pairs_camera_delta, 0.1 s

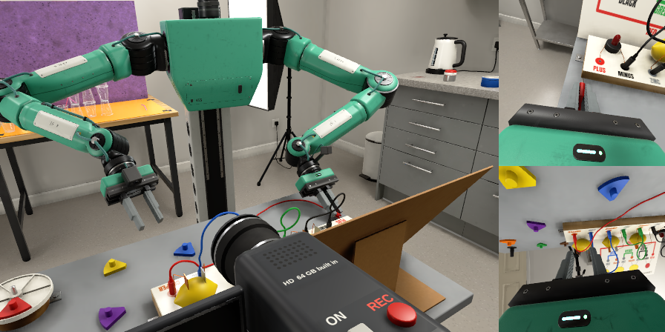R -213 115 731, 54 77 -32, 75 -28 60, 32. L 234 123 941, 43 79 -44, -86 21 -47, 11. Camera 507, -3 -92 -38

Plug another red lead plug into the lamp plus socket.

R: position x=+0 y=+0 z=+0 | L: position x=-1 y=-15 z=-8 rotation rx=-2.4 ry=-6.0 rz=+3.3 grip=-11
